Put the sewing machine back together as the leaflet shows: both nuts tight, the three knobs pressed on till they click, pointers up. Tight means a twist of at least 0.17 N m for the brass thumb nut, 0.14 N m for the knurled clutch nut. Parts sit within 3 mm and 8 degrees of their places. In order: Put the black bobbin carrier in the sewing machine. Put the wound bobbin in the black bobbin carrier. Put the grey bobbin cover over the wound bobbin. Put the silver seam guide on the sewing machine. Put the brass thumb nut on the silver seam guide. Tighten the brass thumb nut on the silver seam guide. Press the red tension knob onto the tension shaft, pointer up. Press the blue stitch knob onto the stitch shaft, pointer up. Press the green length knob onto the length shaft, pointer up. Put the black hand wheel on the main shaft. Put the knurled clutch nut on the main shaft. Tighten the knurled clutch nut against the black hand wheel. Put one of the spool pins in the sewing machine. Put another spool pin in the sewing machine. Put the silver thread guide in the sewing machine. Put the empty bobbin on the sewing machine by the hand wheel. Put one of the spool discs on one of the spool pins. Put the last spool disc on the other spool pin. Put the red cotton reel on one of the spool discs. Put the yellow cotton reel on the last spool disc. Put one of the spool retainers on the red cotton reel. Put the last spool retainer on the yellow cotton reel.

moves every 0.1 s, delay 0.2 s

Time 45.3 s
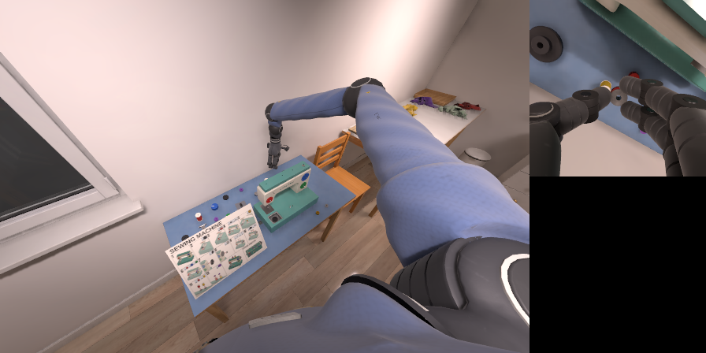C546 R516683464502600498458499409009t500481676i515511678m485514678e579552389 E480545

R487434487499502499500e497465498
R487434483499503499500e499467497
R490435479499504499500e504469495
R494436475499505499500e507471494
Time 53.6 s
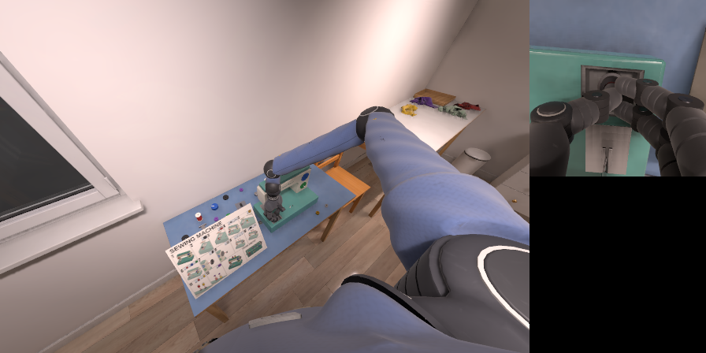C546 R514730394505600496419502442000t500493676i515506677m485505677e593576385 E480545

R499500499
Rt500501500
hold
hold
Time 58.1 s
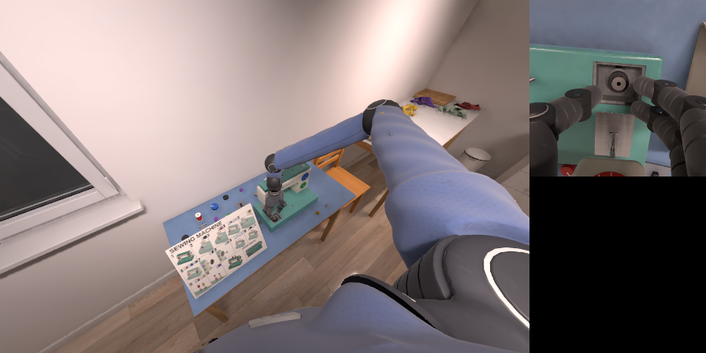C546 R516722395505600496419502442062t500457683i515542684m485542684e596570384 E480545

Rt500481494
Rt500491497i500511497
hold
R500495499t500503499i500495500m500495500
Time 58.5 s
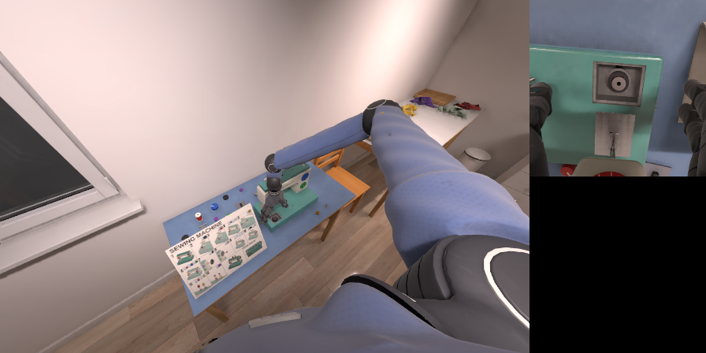C546 R516722395505600496419502442152t500411678i515588679m485589679e596570384 E480545

R499485499t500512500i500488500m500488500
R499473500i500489500m500488500
R500462501t500510499i500490499m500489499
R502455502t500508499i500490499m500489499e511474498
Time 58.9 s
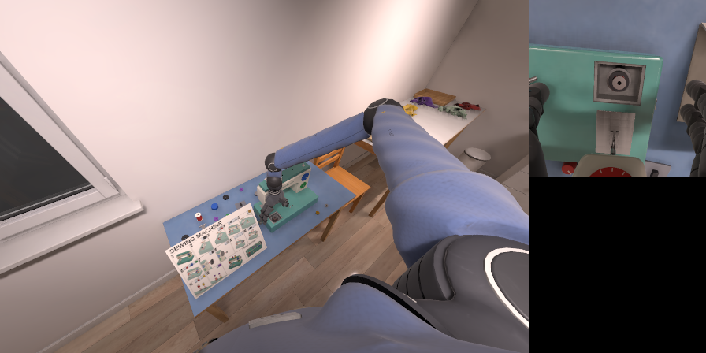C546 R516718395505600497419502442142t500417677i515581679m485581679e598567384 E480545

R505451504t500507500i500489500m500489500e512472497
R507450505t500506500i500488500m500488500e515472496
R511451505t500507500i500488500m500487500
R513451507t500507500i500488500m500488500
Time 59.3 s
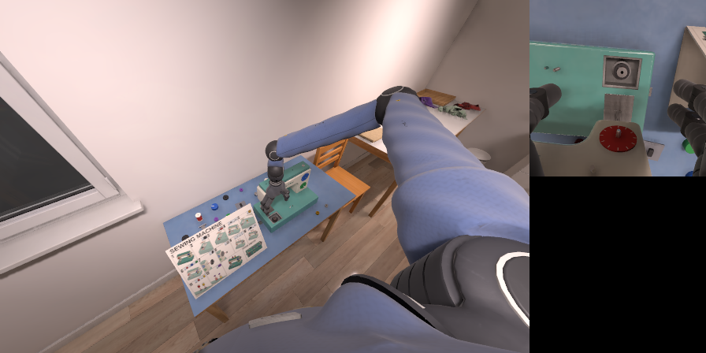C546 R517699397505600497419502442119t500427677i515568678m485568678e604556382 E480545

R516452508t500508500i500488500m500488500e521474490
R518454509t500509500i500488500m500488498e521475489
R521455510t500509500i500488496m500488494e520477488
R522456511499501499500t500509500i500488490m500488489e521479487
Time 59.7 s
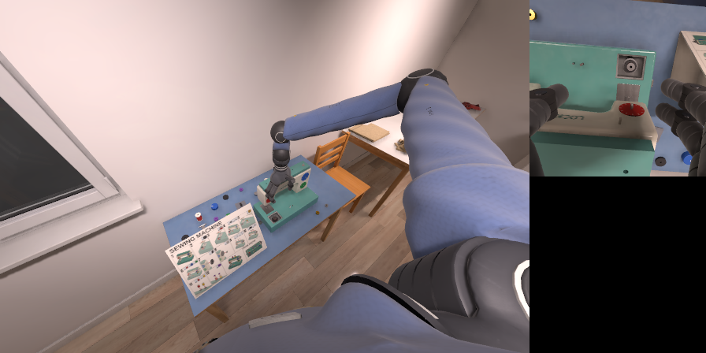C546 R523678400504600497419502442095t500435677i515554678m485553678e614544378 E480545

R523457513t500510500i500487484m500487485
R522458514500501499500t500509500i500489486m500489488
R516457516500502500500t500511493i500490492m500490493
R508457517500502500500t500512488i500490497m500491498e506481493
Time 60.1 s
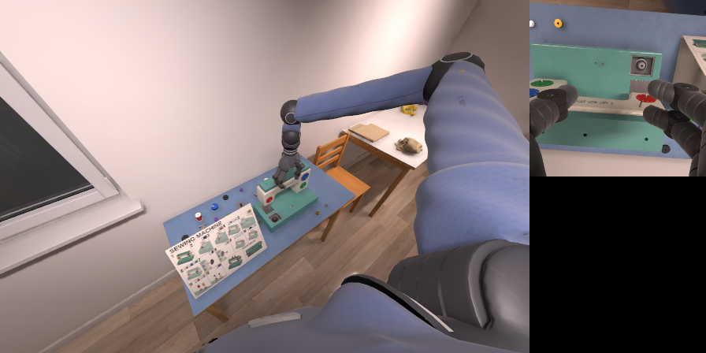C546 R533660406504600496418501442066t500447677i515536665m485535664e624535371 E480545

R493461516501502499500t500512484i500494499m500494499e488469501
R477468514501503499500t500512488i500494500m500495500e472460507
R462477511501503500500t500509493i500497500e462466512
R454487509501503500500t500507498e460482516
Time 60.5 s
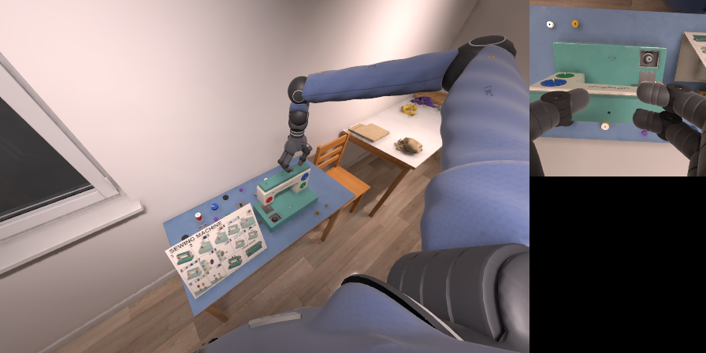C546 R533643413503600497417501445041t500463663i515526660m485526660e619522371 E480545

R452498506501503500500t500506500e460496518
R453507505501504501500t500505500e461505518
R456517503i500499499e463512518
R458523503501503501500t500504499i500497499m500498499e465516517
